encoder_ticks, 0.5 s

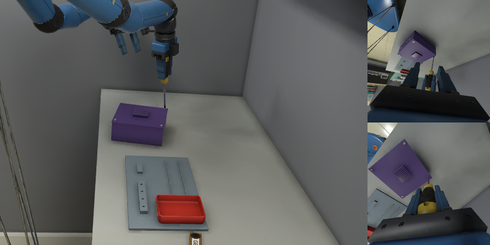R joints -34 54 35 -1 -81 92, 635 154 212, 13 7 -99, 83 53 15, 32. L joints 27 32 74 39 -113 -101, 587 329 247, 11 -59 -80, 99 7 9, 44. Torso joints 842. Base. Camera -185 -1236 735, 51 76 -40, 85 -51 11
1662,2665,2447,2039,1132,3090,32,2353,2417,2894,2487,764,899,44,842,0,0,2048

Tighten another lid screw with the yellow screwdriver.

1665,2663,2448,2049,1136,3229,0,2354,2418,2893,2487,764,899,44,842,0,0,2048
